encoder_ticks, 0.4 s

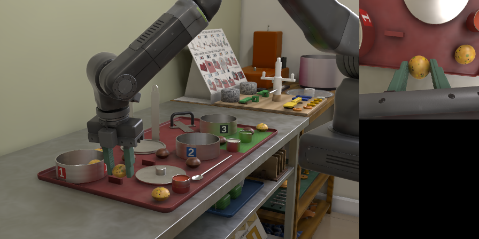R joints -61 62 68 -9 56 136, 421 469 64, 7 -16 -99, -93 -36 -1, 36. Torso joints 482. Base. Camera -274 1073 406, 63 -73 -24, -76 -65 0
1349,2755,2821,1943,2689,3595,36,482,0,0,2048

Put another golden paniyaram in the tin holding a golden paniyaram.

1409,2744,2760,1921,2726,3336,35,482,0,0,2048
